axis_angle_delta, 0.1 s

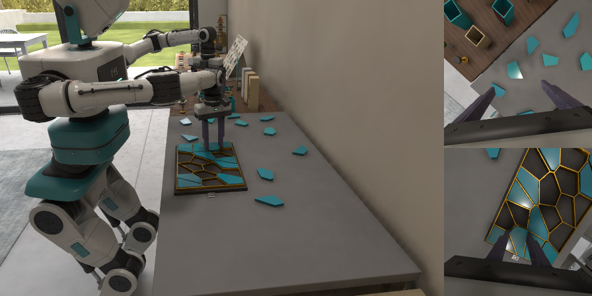R 445 114 38, 0 0 -100, -86 -50 0, 47. L 390 421 141, 0 0 -100, 93 -37 0, 128. Base. Camera 573 -956 568, -8 89 -45, 100 9 0

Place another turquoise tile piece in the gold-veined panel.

right position: 0.0 0.0 -0.2; rotation: 0.84 0.54 -0.04 0.4; gripper: 6.2
left position: 0.0 0.0 0.0
base: 0.0 0.0 0.0
